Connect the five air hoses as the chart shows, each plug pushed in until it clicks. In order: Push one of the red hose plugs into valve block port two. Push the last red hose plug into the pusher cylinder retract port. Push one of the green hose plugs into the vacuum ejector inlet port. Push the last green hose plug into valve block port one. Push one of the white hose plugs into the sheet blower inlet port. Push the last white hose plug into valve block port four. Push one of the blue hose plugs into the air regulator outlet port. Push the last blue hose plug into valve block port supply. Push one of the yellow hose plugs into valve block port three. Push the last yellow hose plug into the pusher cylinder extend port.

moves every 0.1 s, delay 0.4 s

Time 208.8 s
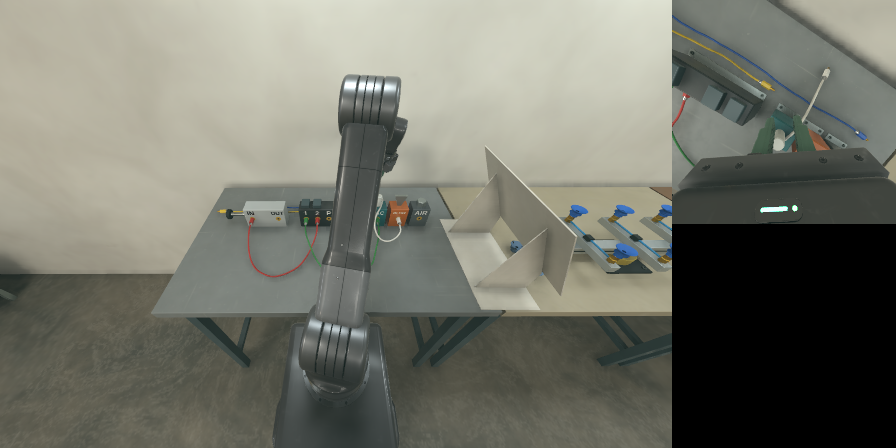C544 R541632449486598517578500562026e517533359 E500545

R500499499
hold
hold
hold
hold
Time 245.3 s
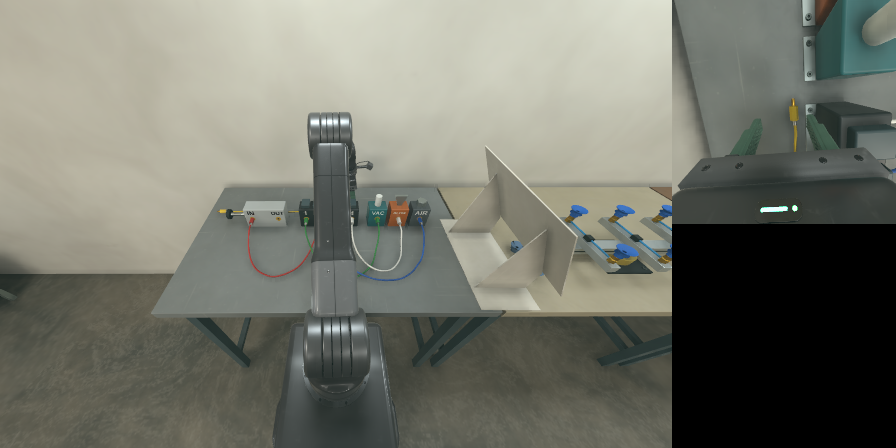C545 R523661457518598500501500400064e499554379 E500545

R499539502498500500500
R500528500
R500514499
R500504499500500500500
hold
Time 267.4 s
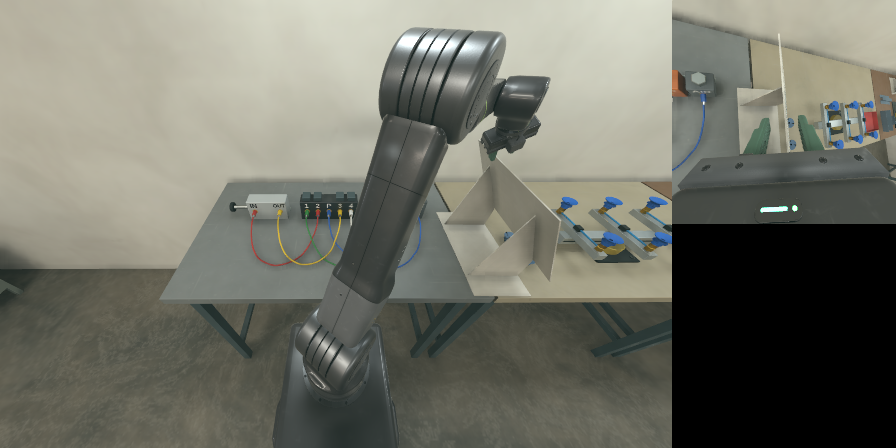C544 R626581409545577545587450499040e530517324 E500545

hold
hold
hold
hold
hold
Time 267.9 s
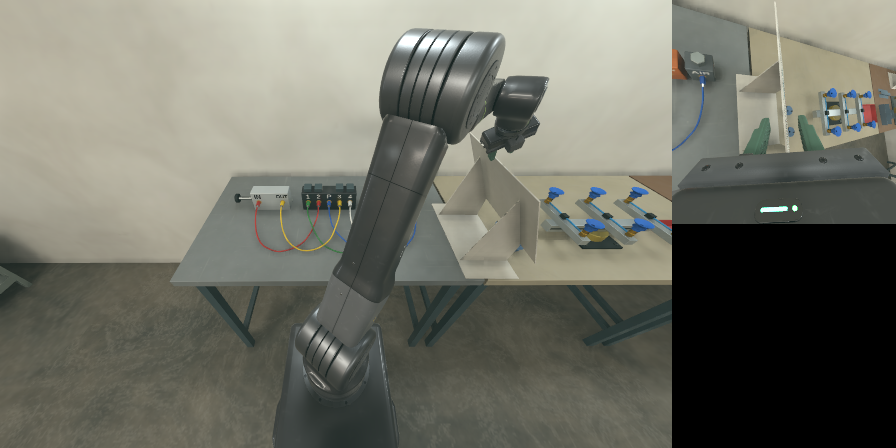C544 R626582410545578545587450499040e530517325 E500545

R500501500
R505509503
R510518507
R513525510
R513525510
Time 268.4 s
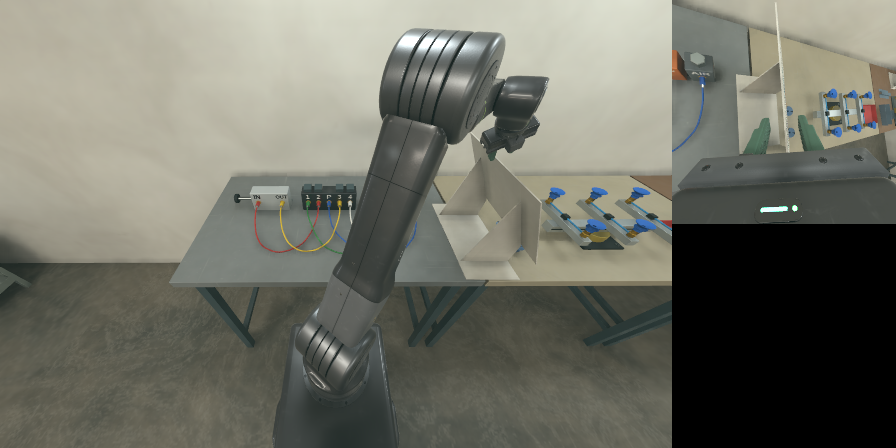C544 R626582410545577545587450499040e530517325 E500545

R512522509
R510518507
R506511504
hold
hold
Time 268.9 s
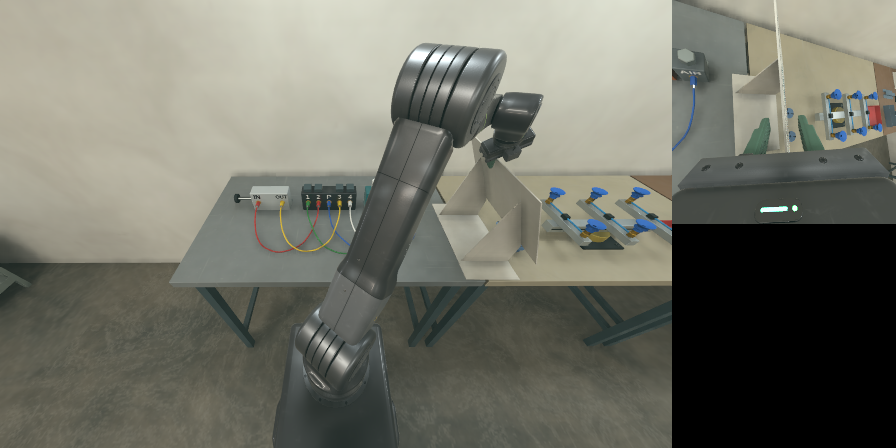C544 R632593414545578544587451499040e537522332 E500545

R498498498500501499460
hold
R499499499500500500500
R499499499
hold
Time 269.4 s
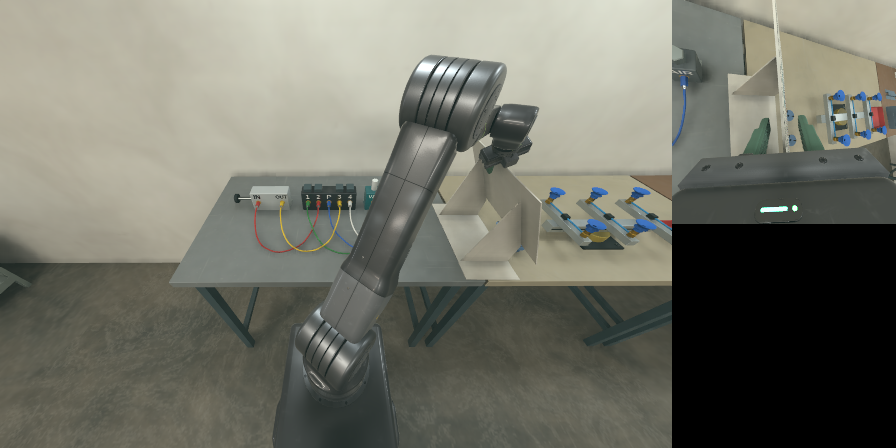C544 R635597416545577545587450499040e539524334 E500545

hold
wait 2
R499488499
R499476499
R499467499
R498469498
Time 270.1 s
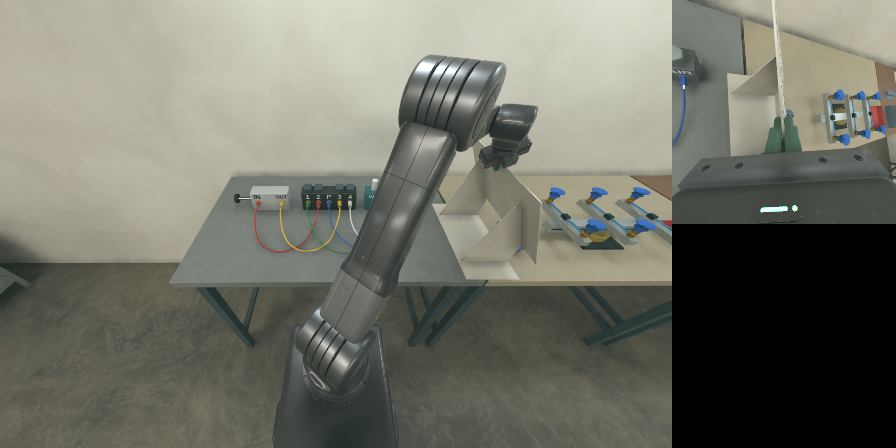C544 R635597416545577544587450499003e539524334 E500545

R499479499
R499491499
hold
hold
hold
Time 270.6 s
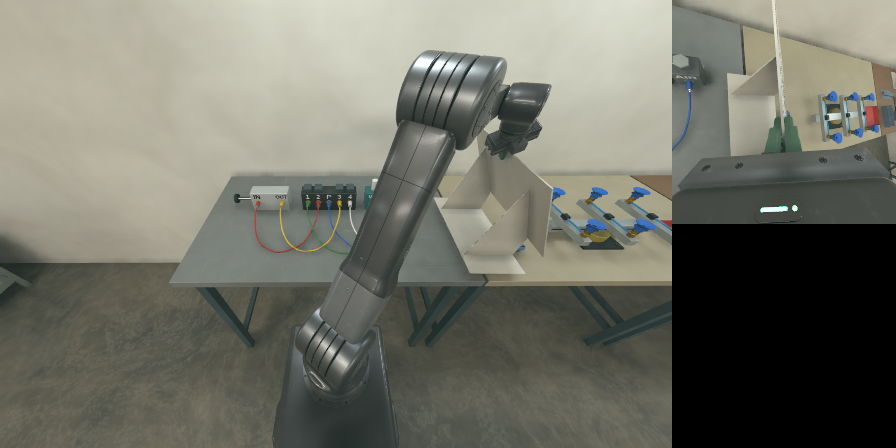C544 R635585416545578544587451499003e537522332 E500545

hold
R488497493501504499500
R476497488501509499500
R468496484500513499500
R468497483500516500500
R469499483500518500500
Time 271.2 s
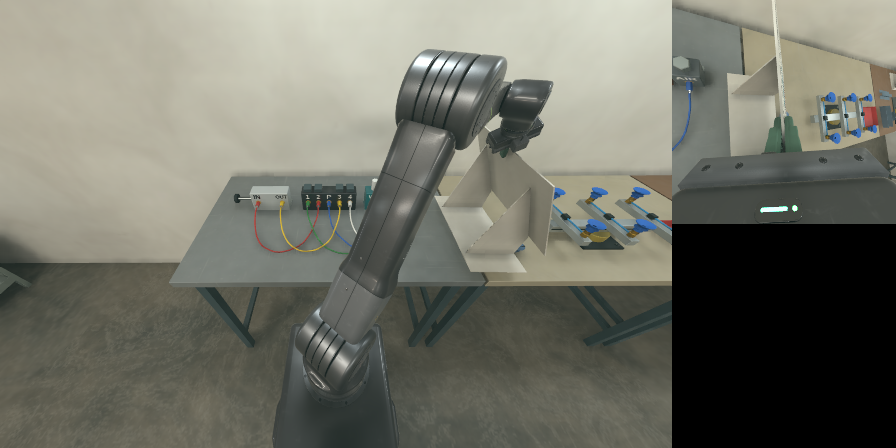C544 R634585415545578544587450498003e537522332 E500545

R469498482500518500500
R468498482501517500500
R468498481501517500500
R469499480500518500500
R469498480500518499500
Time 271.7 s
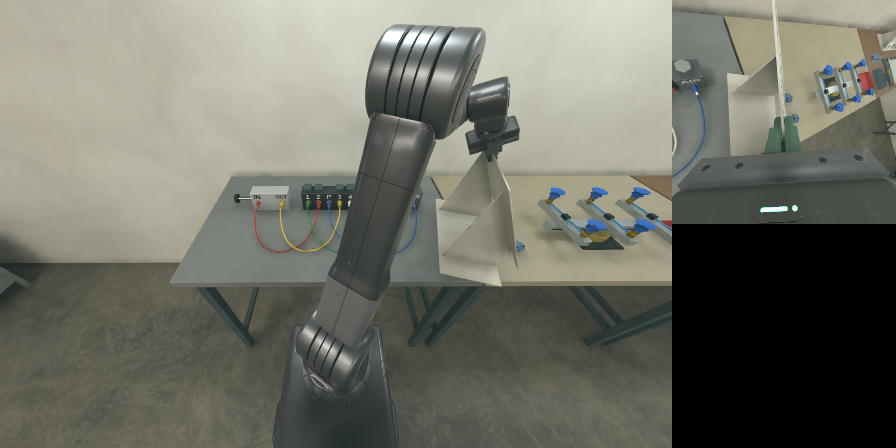C544 R617584407557577527581450471003e524515325 E500545

R469499479500518499500
R469499478500518500500
R469500478500518500500
R470499478501518499500
R469499477500518500500
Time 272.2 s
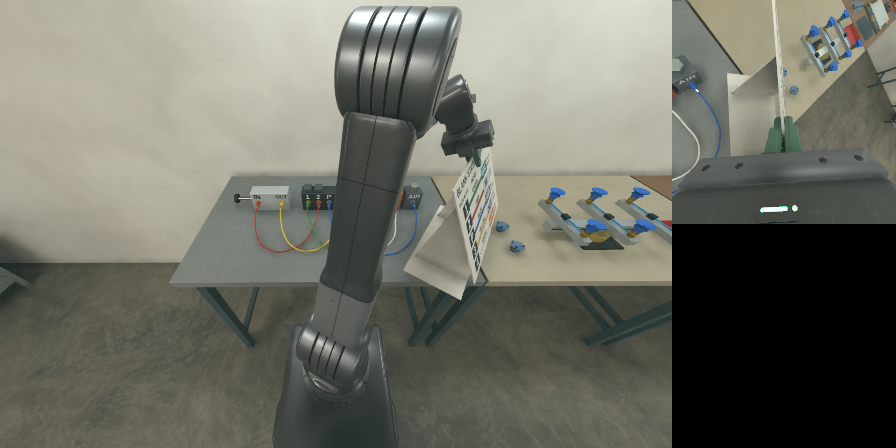C544 R603584398563577509569450448003e517513321 E500545

R469500477500518500500
R469500477500518500500
R470500477500518500500
R470501476499518500500
R470501476500518500500
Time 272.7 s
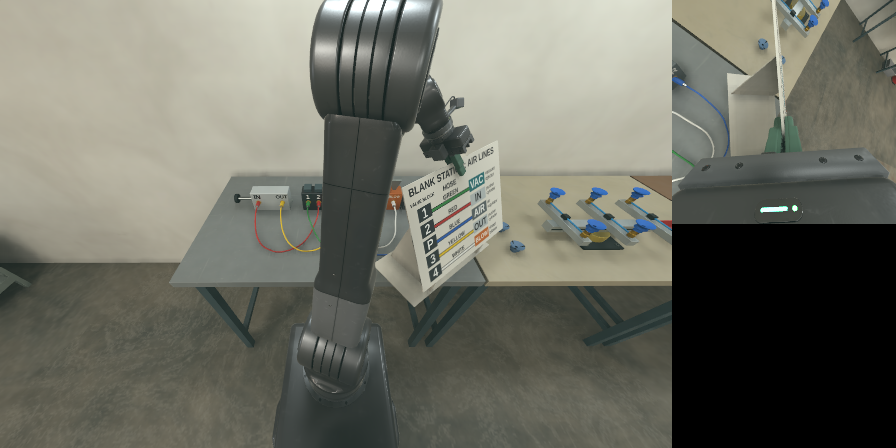C544 R587584386562577487547450427003e511511317 E500545

R469501476500518500500
R470501476500517500500
R474501479499513500500
R480500484499508501500
R489500491
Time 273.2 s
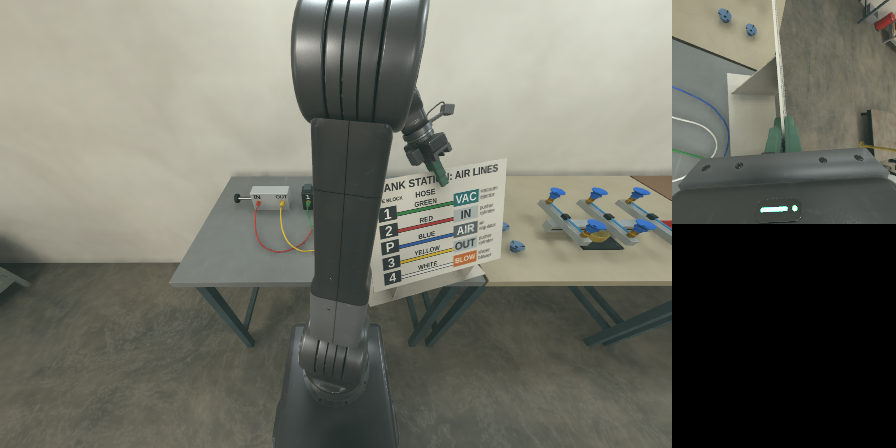C544 R571585374555577468520451415003e507510313 E500545

R496499496
hold
R499499500
hold
hold
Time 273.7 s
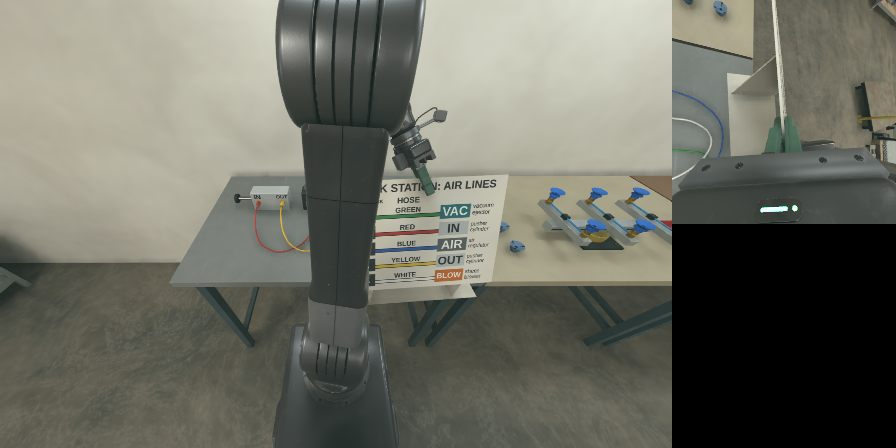C544 R561585367548577459506450413003e505509310 E500545

hold
R500499500
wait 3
R499510498
R499522498
R499525498
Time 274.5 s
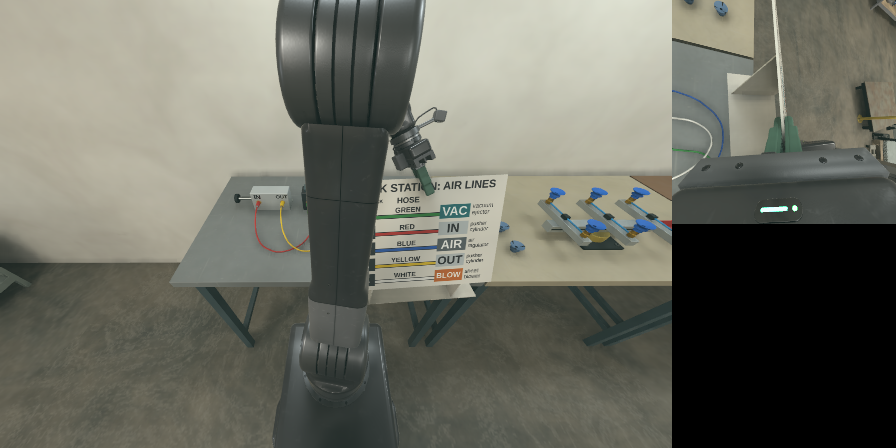C544 R561586367548578459506450413003e505509310 E500545

R499522500
R500513508
R501504519499499500500
R503499530
R504499536500498500500
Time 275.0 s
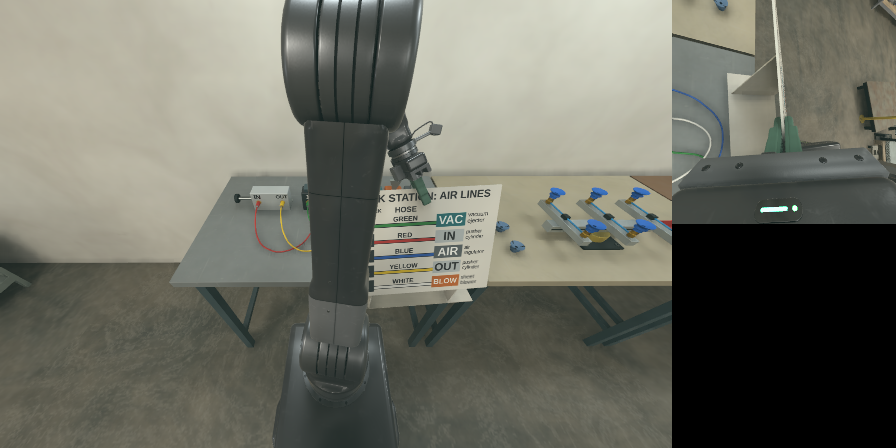C544 R561594366548577459506451413003e506510312 E500545

R505499538500497500500
R505499538500497500500
R505499538501498500500
R505499538501498500500
R505499539502498500500
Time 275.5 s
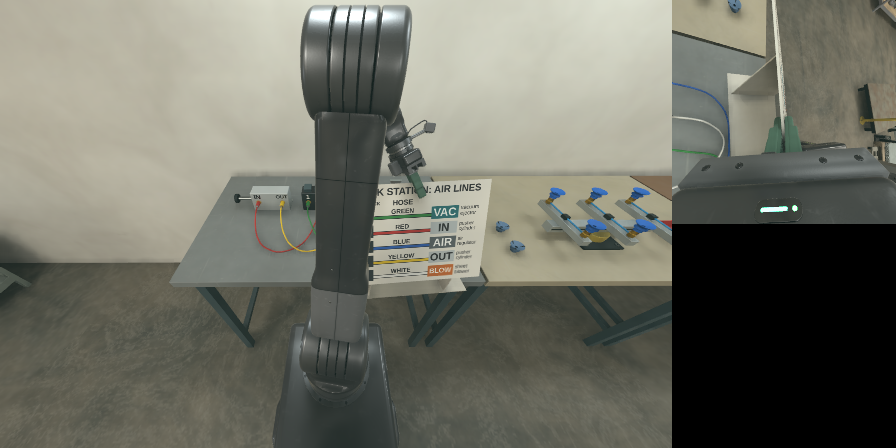C544 R563596382549577459508449414003e508514327 E500545

R505500539503498500500
R505500539504498501500
R505501539504497501500
R506502538505497501500
R506502535
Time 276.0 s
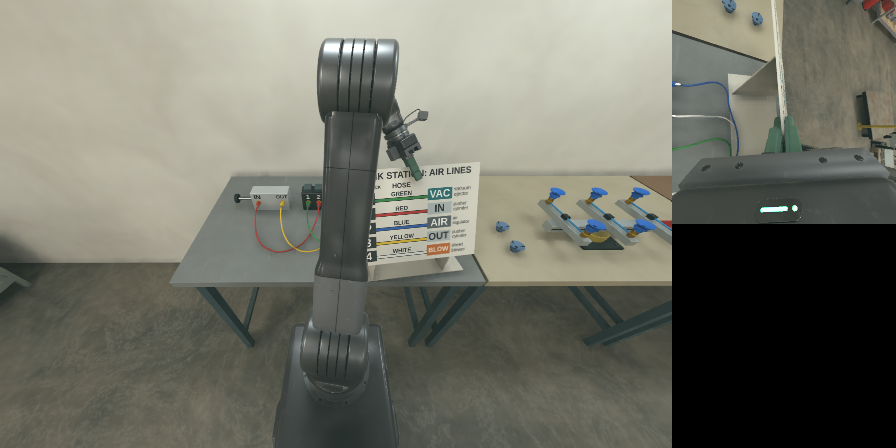C544 R566596402551575458511446416004e510522344 E500545

R505501529505498501500
R504501522
R503501509505497501500
R502502497506496501500
R500502490506496501500
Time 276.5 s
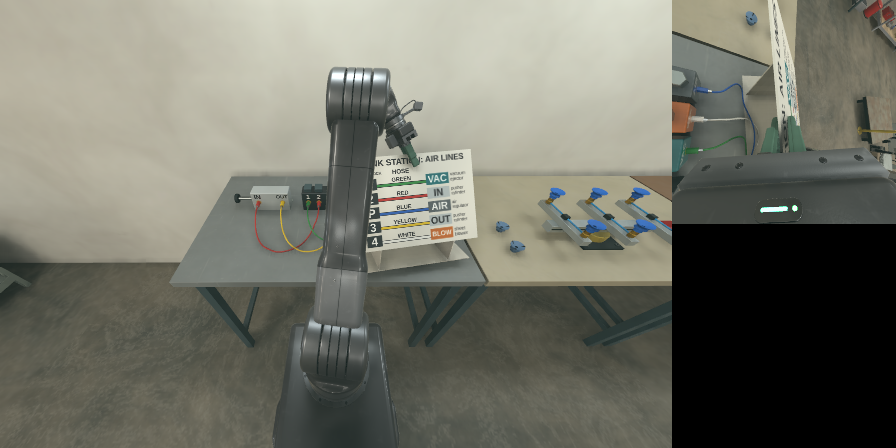C544 R568596419552575459513446417010e512530356 E500545

R500503490505496501540
R499504495504497501540
R499504499504498501540
R499504500504499502540
R499499498503499501540
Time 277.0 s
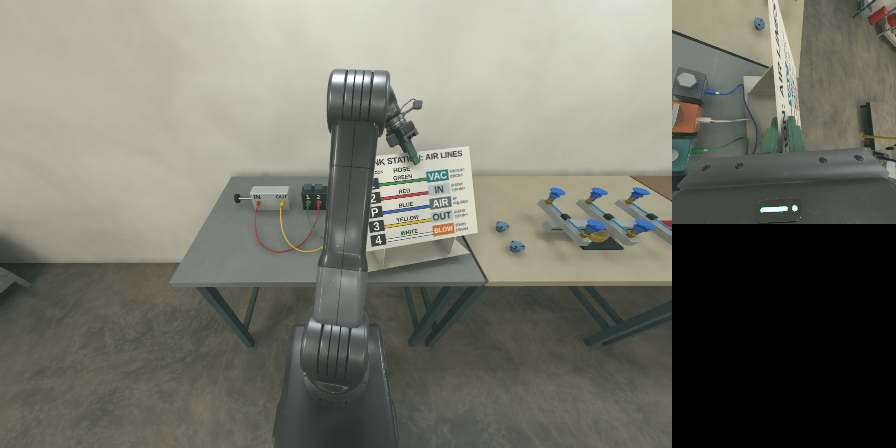C544 R569596420554576463517447417010e512531358 E500545

R499498498502500500537
R499499499501500500500
hold
hold
hold
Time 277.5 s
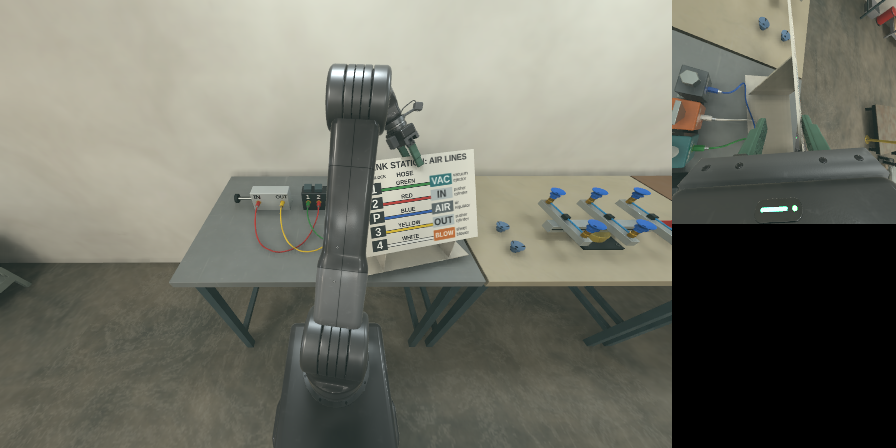C544 R569597419554577466519450416050e511529354 E500545

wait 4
R500498498
hold
hold
hold
R501500492
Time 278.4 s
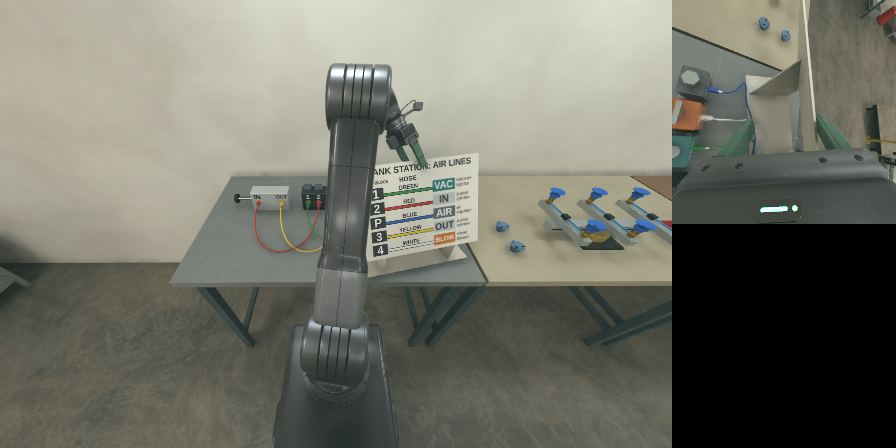C544 R569597419554577466519450416087e511529354 E500545

R503500484
R504499479
R504499479500501500500
R504500480
R504500480500501500474
R504499480
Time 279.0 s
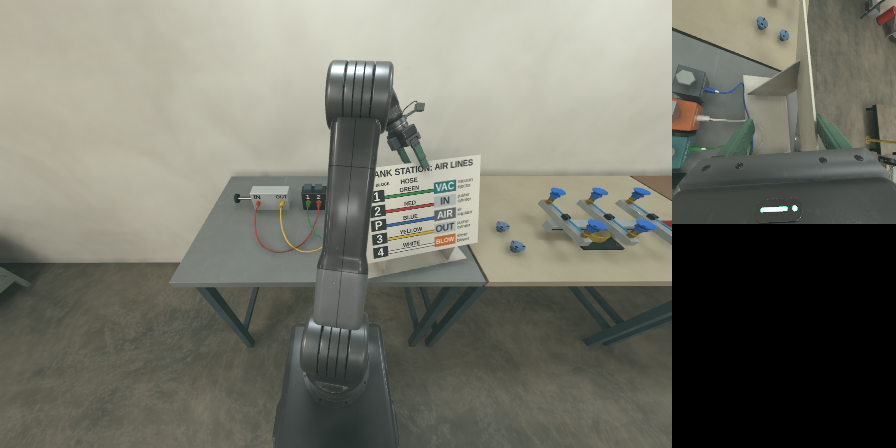C544 R570597416554577466519450416087e512527351 E500545

R504499482
R502499489
R500499495
hold
hold
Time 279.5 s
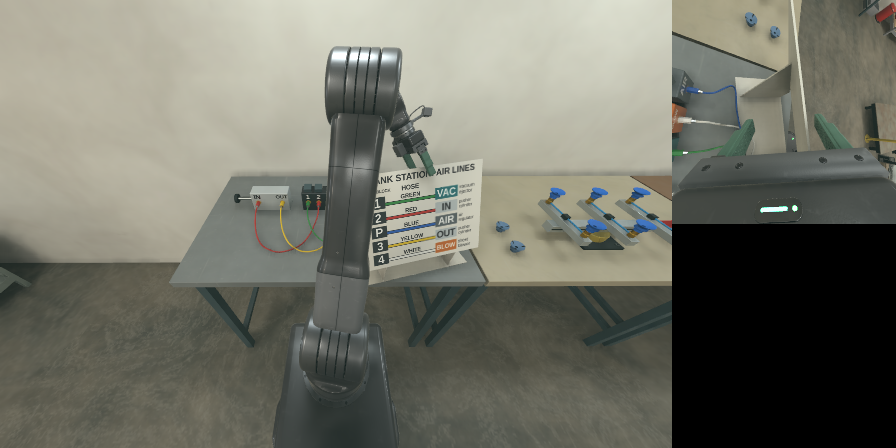C544 R572597406553577466518450415086e512522344 E500545

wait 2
R498499493500499500500
R497499488500498500500
R496499485500497500500
R496500486
R498500491500499500500
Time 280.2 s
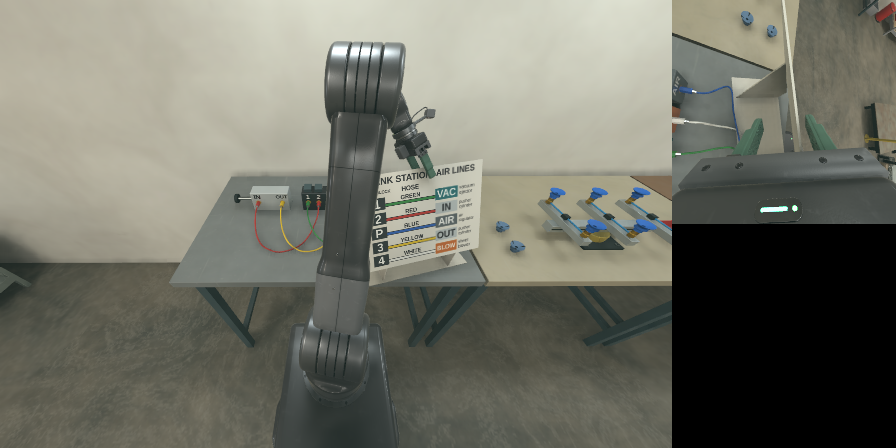C544 R573597403553577466518450415060e512521342 E500545

R499499497
hold
R499499499500500500460
R500499499500500500460
R500499499500500500460
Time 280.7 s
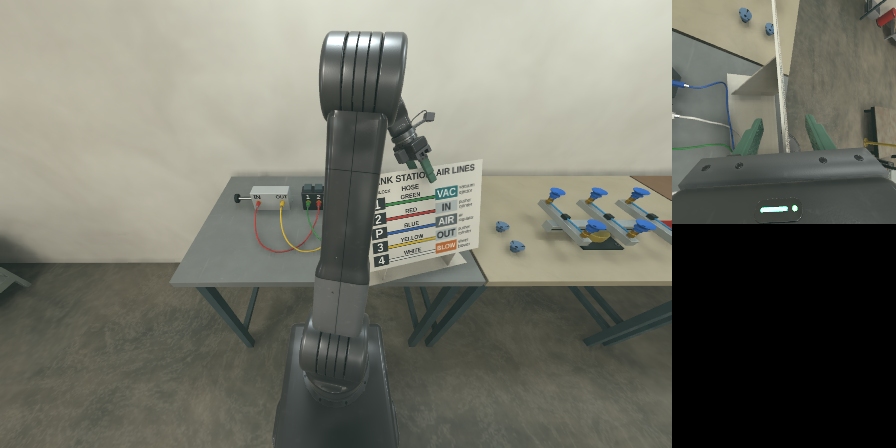C544 R572597398554577468521450416060e511518337 E500545

R500500498500500500460
R499500498500500500472
hold
hold
R500499499
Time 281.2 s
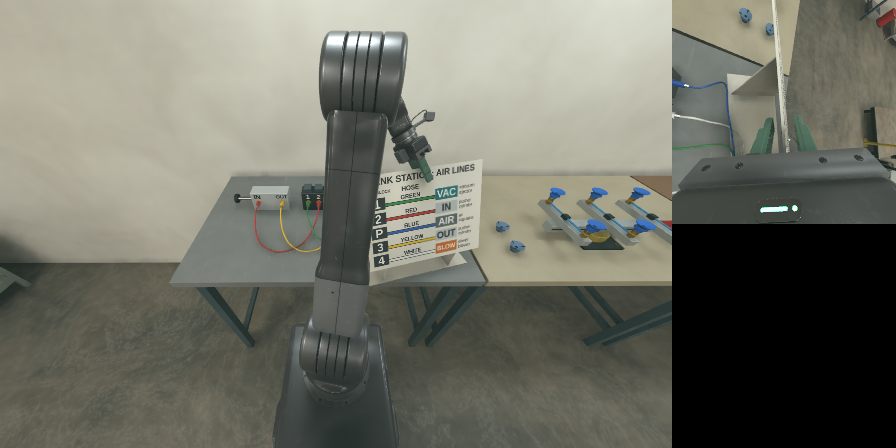C544 R572597398554577467521450416021e511518336 E500545

R501499498
R505498491500498499500
R510497482500497499500
R516497474500495500500
R520497472500493500500
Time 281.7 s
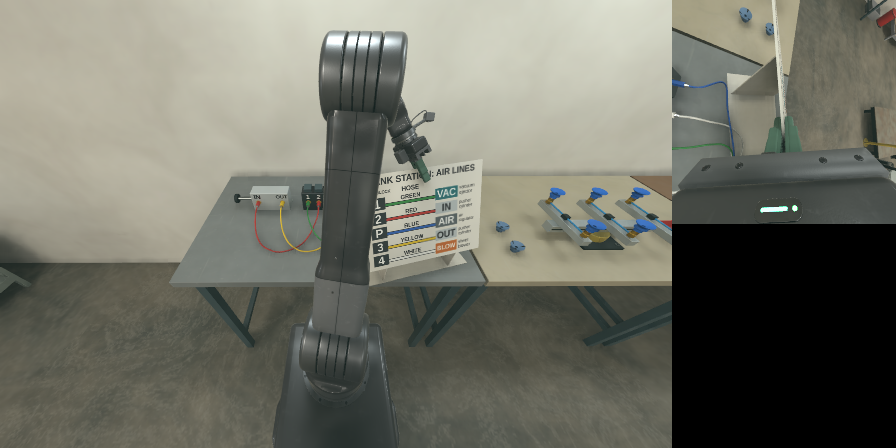C544 R572597398554577467521450416003e511518336 E500545

R523498473500491500500
R526498477499490500500
R528498486499488500500
R530498496499485499500
R529499505499483499500
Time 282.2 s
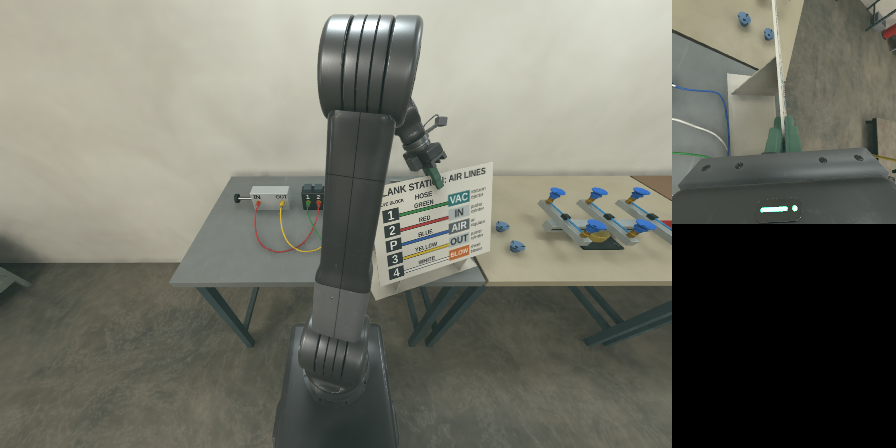C544 R581596386558578475531451419003e512513325 E500545

R526498511499483500500
R523497516500483500500
R520497519500483500500
R516498521499484499500
R512498523499486499500
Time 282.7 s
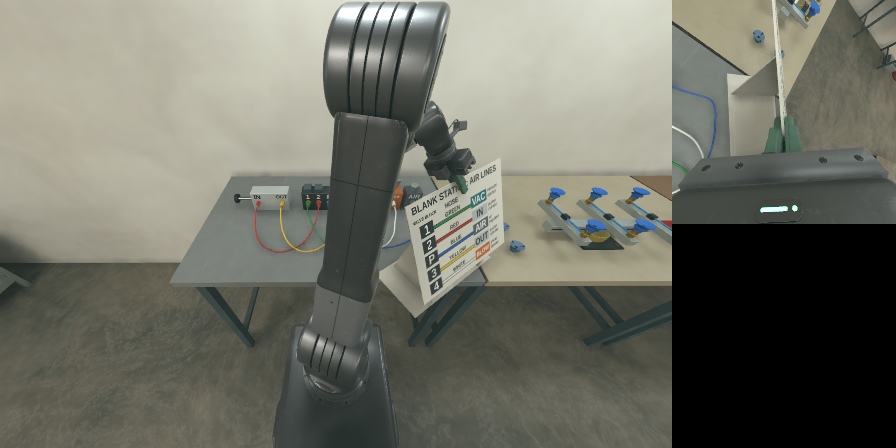C544 R596596385563577492552450431003e515512320 E500545

R507498521500489500500
R504498516500493500500
R501498509499496499500
hold
hold
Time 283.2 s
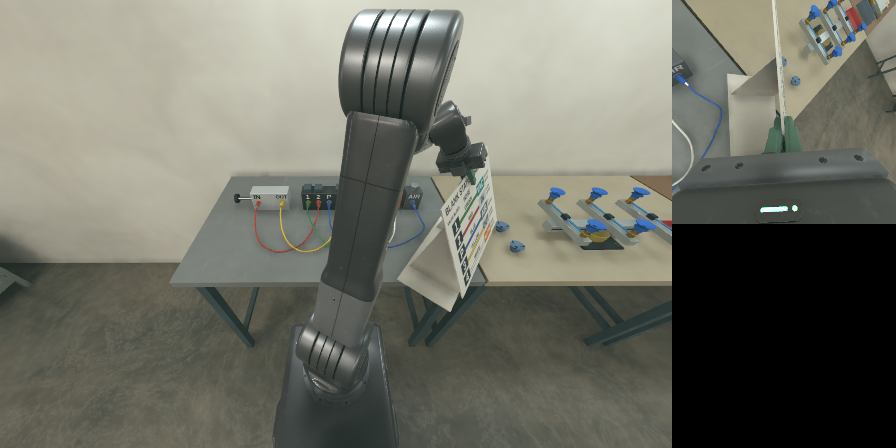C544 R604596395563577509568450447003e518513322 E500545

hold
hold
hold
R490499499500503499500
R480499499500505499500
R473498499500507499500
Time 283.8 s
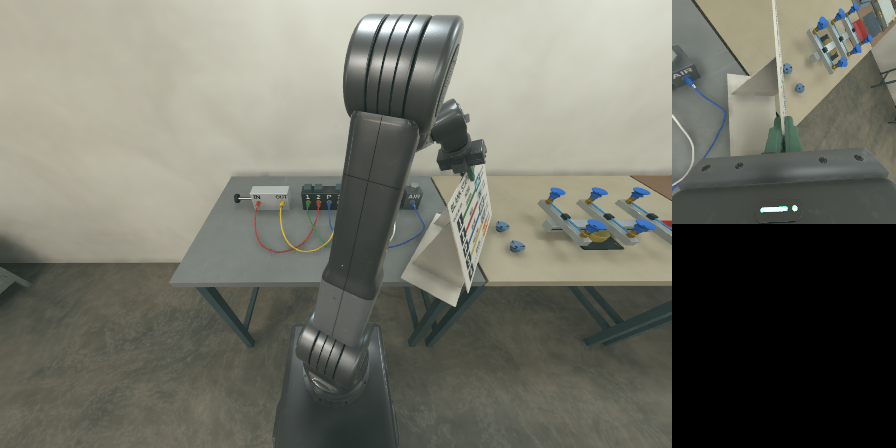C544 R605596399562577511571450450003e519514324 E500545

R472498499500508499500
R472499498500509500500
R473499497500509500500
R473499496500509499500
R473499496500510499500
R473498498500510500500
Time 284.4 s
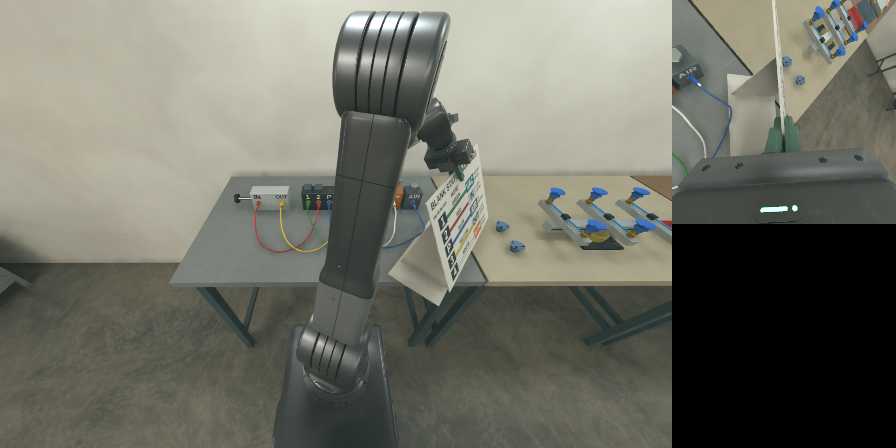C544 R596596399564577505565450443003e516514324 E500545

R474498500500510500500
R478499500500509499500
R482499500500507499500
R490499500
hold
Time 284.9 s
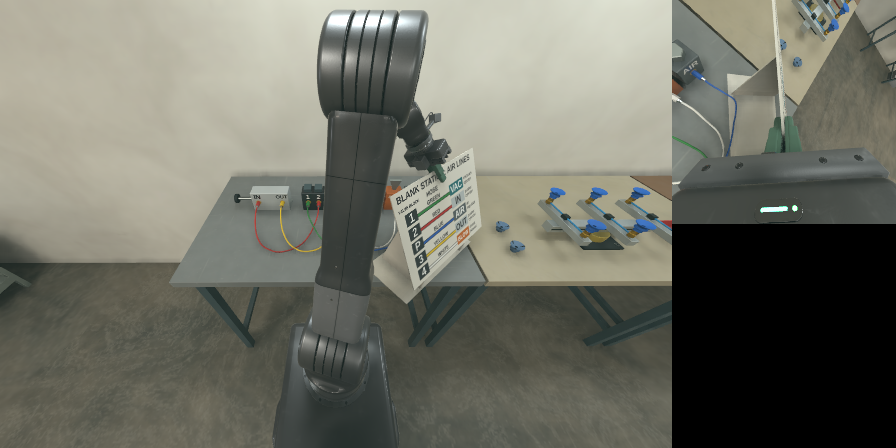C544 R582596398563577493554450432003e511514325 E500545

hold
R499498499
R499498499500500500500
R498498499
R495495500500502500500
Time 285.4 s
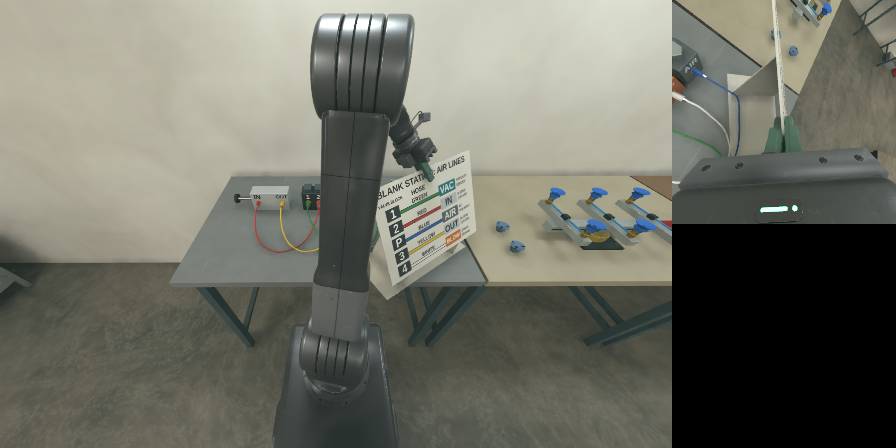C544 R574596398562577487546450427003e509514327 E500545

R490491502500504500500
R485493505500507500500
R483496508500509500500
R485498513500511500500
R489499516501511500500
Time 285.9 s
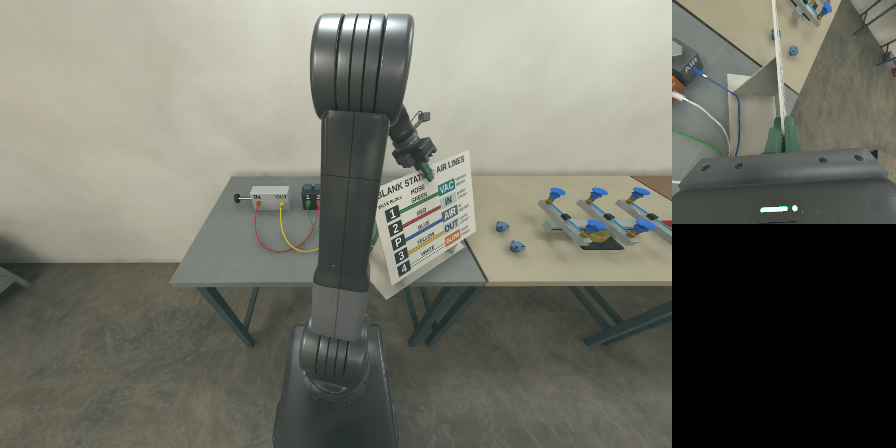C544 R574596398562577486546450426003e509514328 E500545

R497500520502509499500
R503499522502507499500
R506498523502506500500
R507499524503506500500
R506499524503506499500
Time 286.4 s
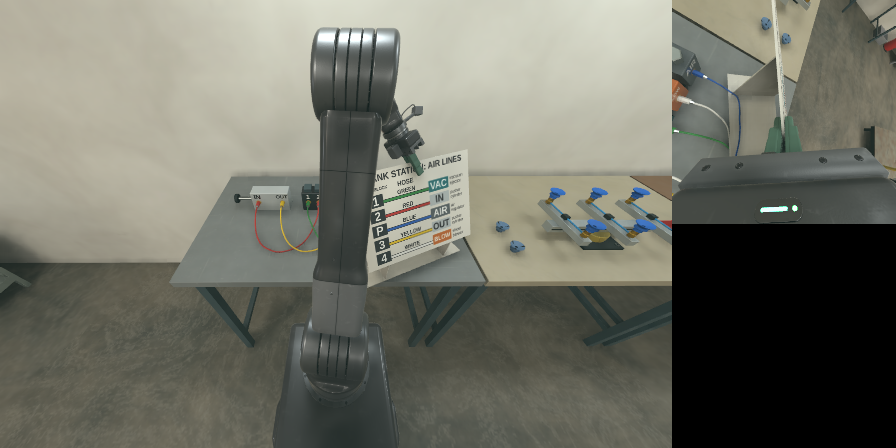C544 R566594405558577473531449420003e508519339 E500545

R505499523503506499500
R505500521503505500500
R504500515503503499500
R501501503504500499500
R498502491504496500500
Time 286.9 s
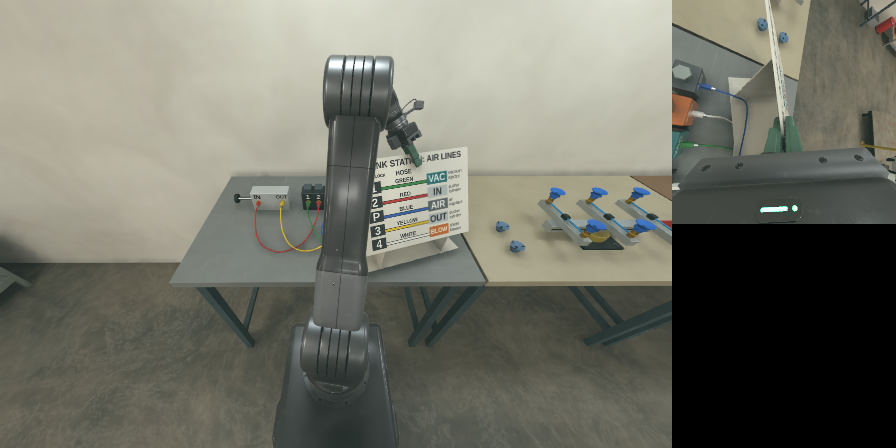C544 R569594416555576466522447418004e511526351 E500545

R497502483503493500500
R496502481503492500500
R496502482501493500500
R497504485499494500540
R497505490498496500540
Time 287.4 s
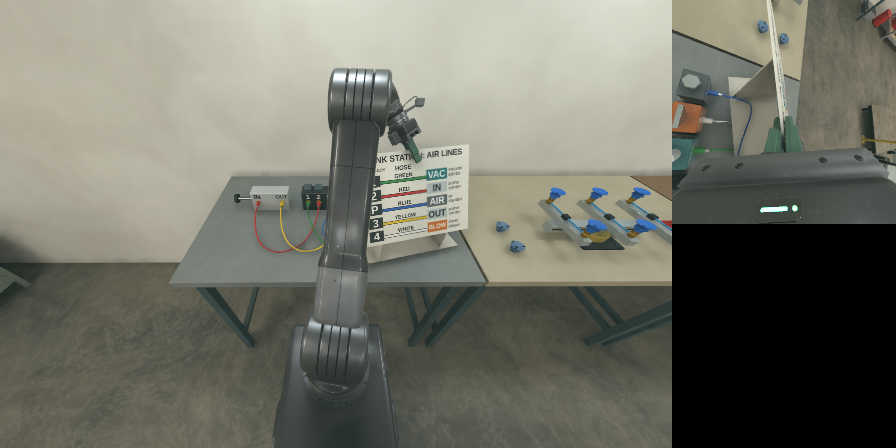C544 R570594420554577465520448417004e512530355 E500545

R498505494498498500540
R498505496497499500540
R499503497498499500540
R499499498499499500540
R500498498499500500540
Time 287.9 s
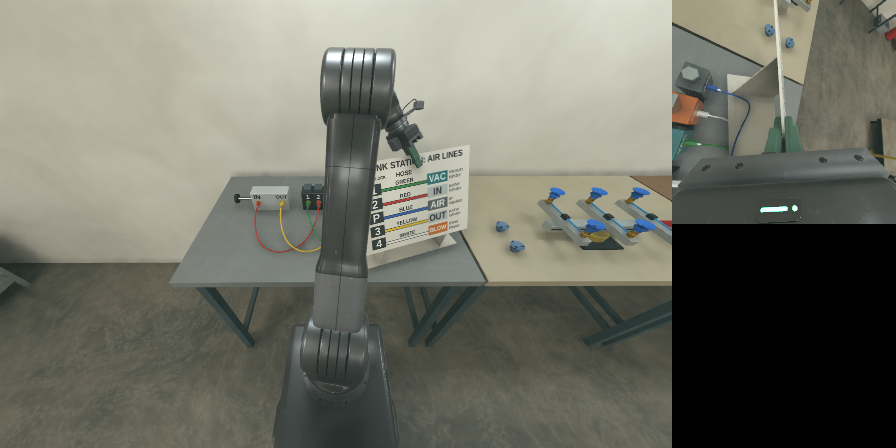C544 R569594414558578474528452417003e510523346 E500545

R499499498500500500540
R499500499500500500526
hold
R500499499
hold
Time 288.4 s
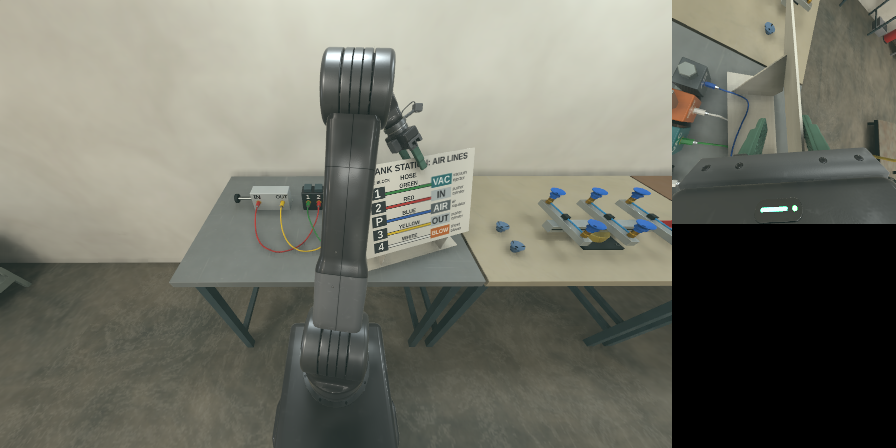C544 R569595413558577473529450418060e510523346 E500545

hold
hold
hold
hold
hold
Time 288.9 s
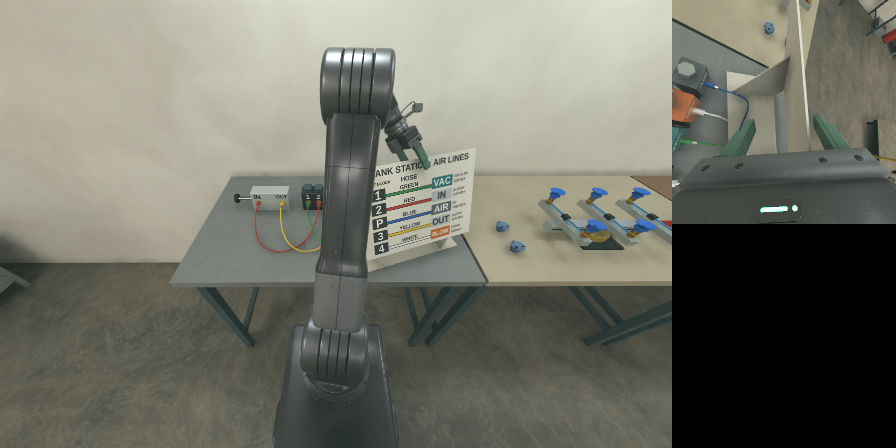C544 R569595413558577473529450418083e510523346 E500545

R502498493503500501500
R505496487506501502460
R507495484506501502460
R506495486505501502460
hold
R500499497502500501500
R499500499501500500469
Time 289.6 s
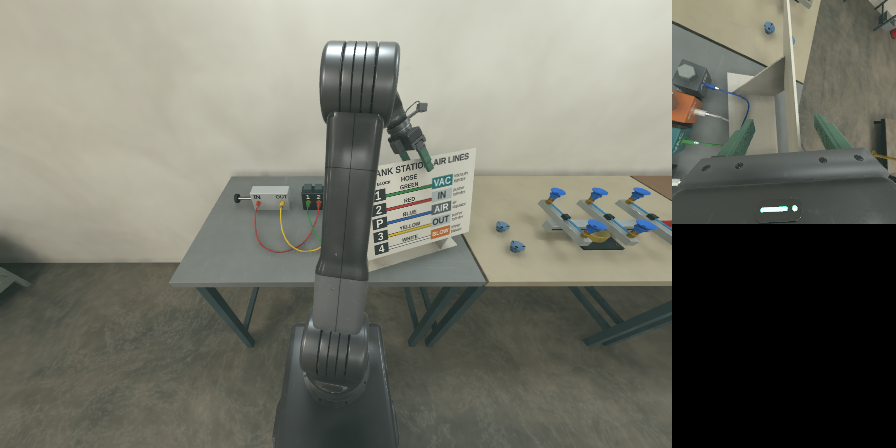C544 R571595410556579476529455416086e510521342 E500545

R500499498500500500460
R500499498500500500460
R500499499500500500462
hold
hold
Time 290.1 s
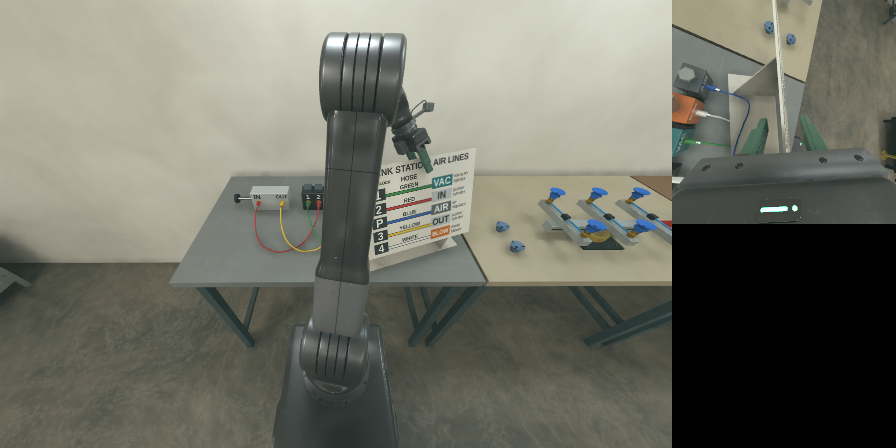C544 R572594408555581479529459414046e511518337 E500545

hold
R498498501500501500500
R496496505499503499500
R494496511498506499500
R492497517497508499500
R493498520497508499500
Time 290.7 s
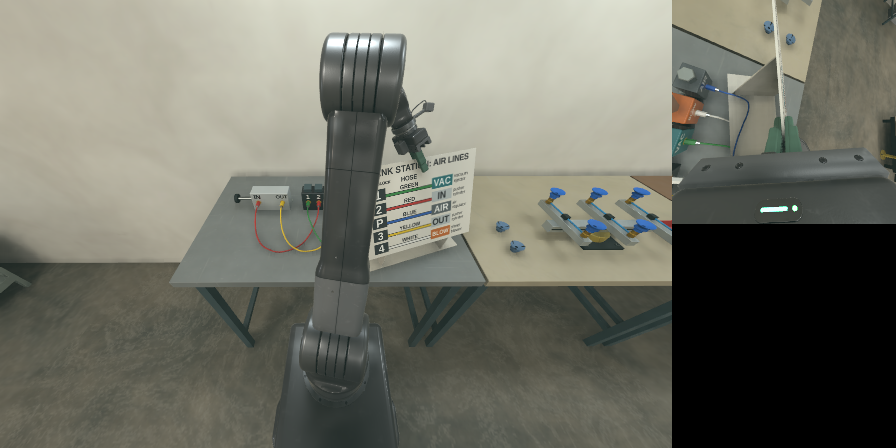C544 R572594408555581479529458414003e511519338 E500545

R494499520498508498500
R496500510
R497499496504501500500
R498498483506499501500
R498498479507497501500
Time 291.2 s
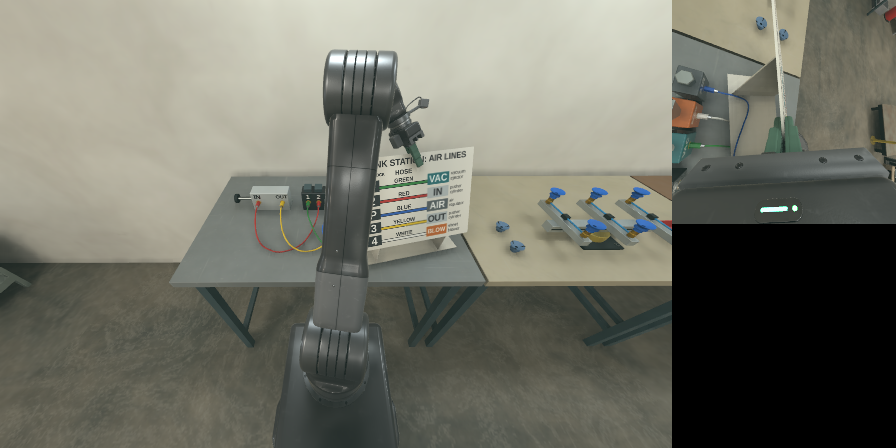C544 R569593414552579468519452414003e511525348 E500545

R498500483506497501500
R498500488
R499500494501500501540
R499500497500499501540
R499500498500499501540
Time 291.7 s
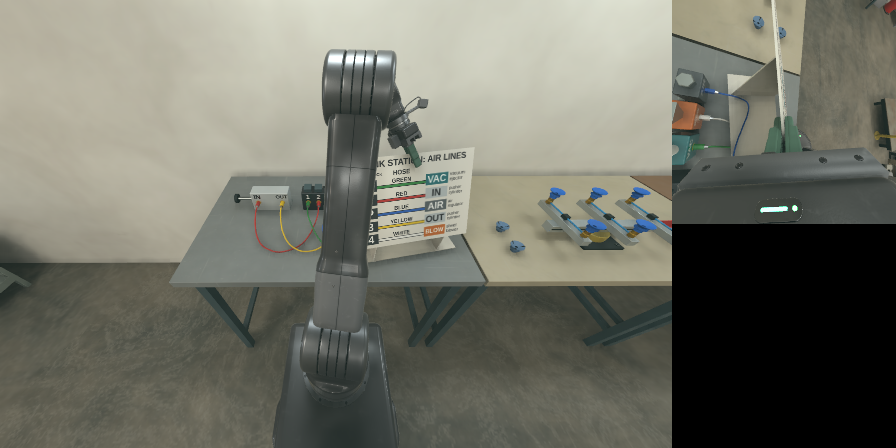C544 R568593411553580472518457411003e510521342 E500545

R499500499500500501540
R500499499500500500540
R500499499500500500529
R499499498
hold
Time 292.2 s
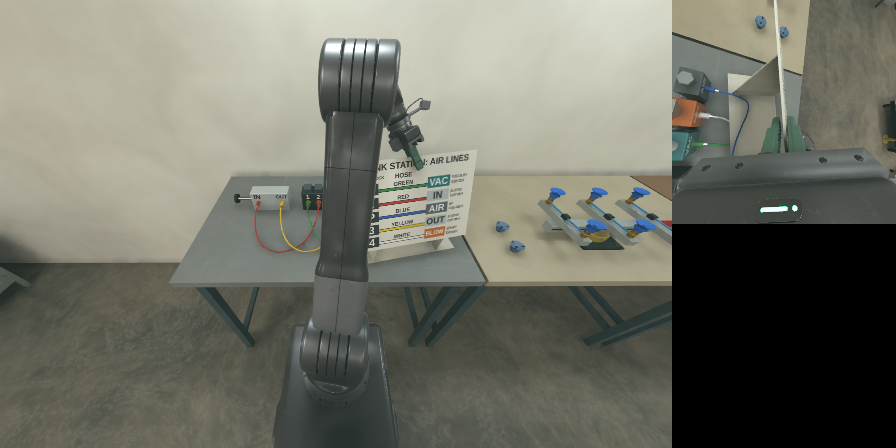C544 R568593409552581474519459411020e510520341 E500545

hold
hold
hold
hold
R494487503
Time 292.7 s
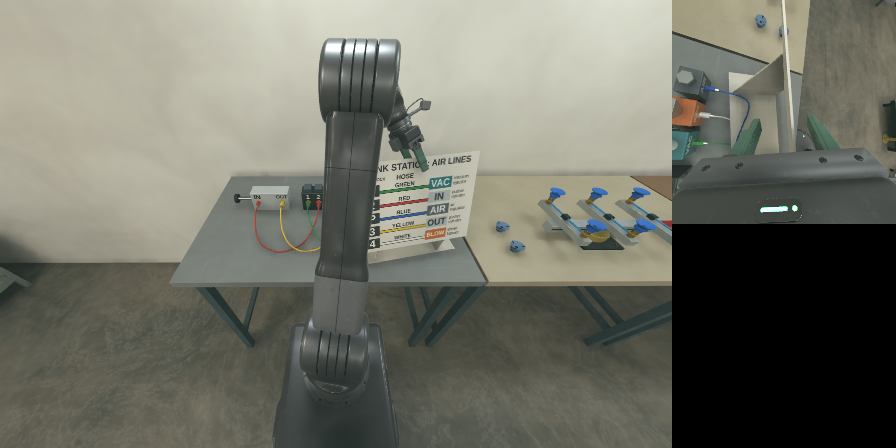C544 R568593409552582474519459411070e510520341 E500545

R486475507
R475470508
R465471508500498501500
R452477508503492505500
R442484508506484510500
R437492505507481513500
R435498504507480514500
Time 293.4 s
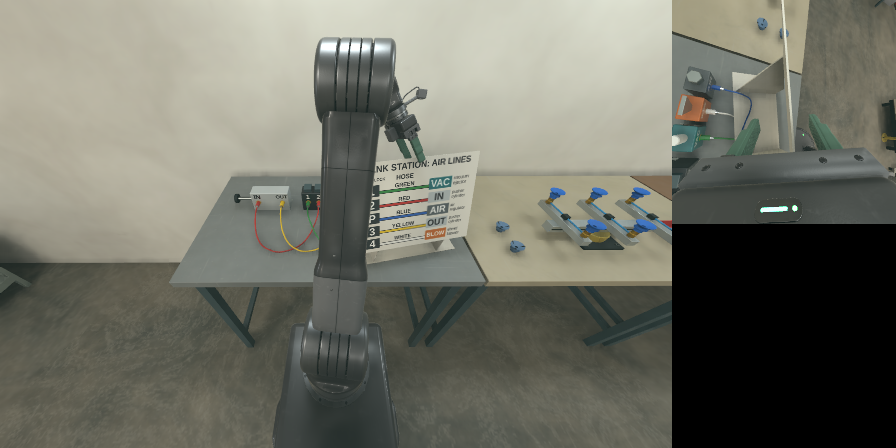C544 R562585412552582474519460411070e508520340 E500545

R434501504506480514500
R434501503504480514500
R439501502503481514500
R444501501502483514500
R450501500500485512500
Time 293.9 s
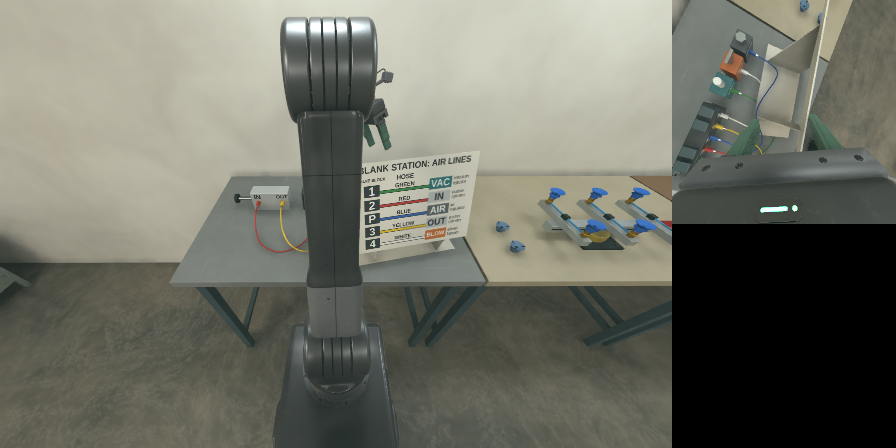C544 R533578416541591495548473416070e500514328 E500545

R456500500500486511500
R462500500500488510500
R469500500500491508500
R482500500499495504500
R494500499
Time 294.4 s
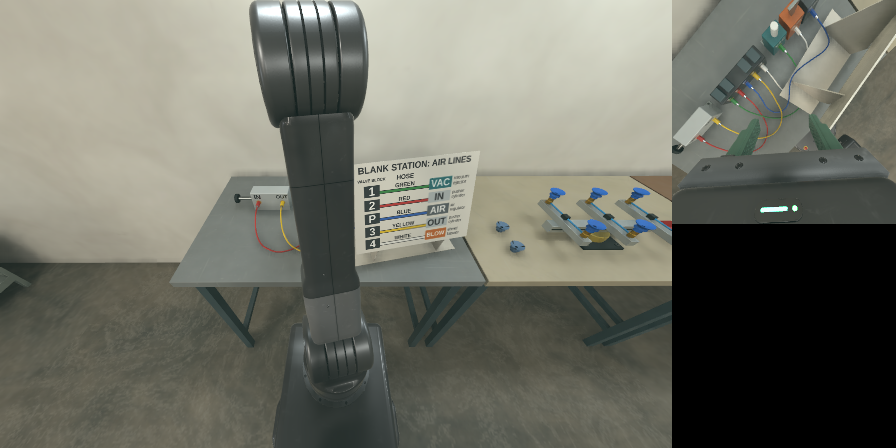C544 R501579418519598509577491436070e495512321 E500545

R500500499500500501500
hold
hold
hold
hold
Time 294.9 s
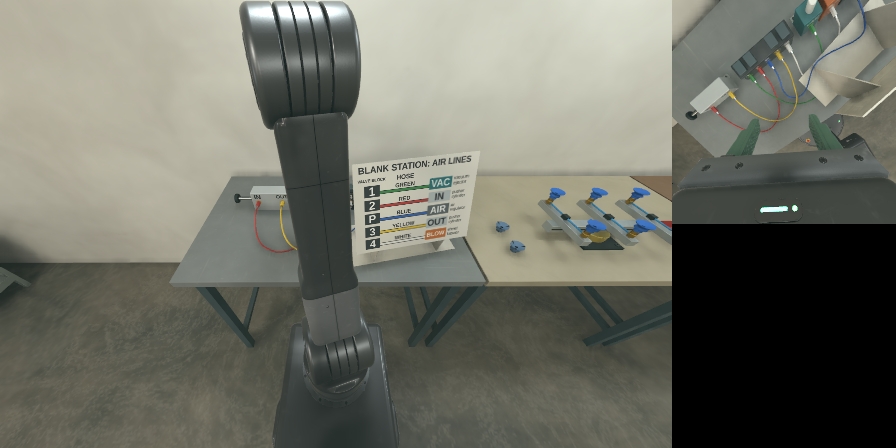C544 R488579418507599510585499447070e494512321 E500545

hold
hold
hold
hold
hold
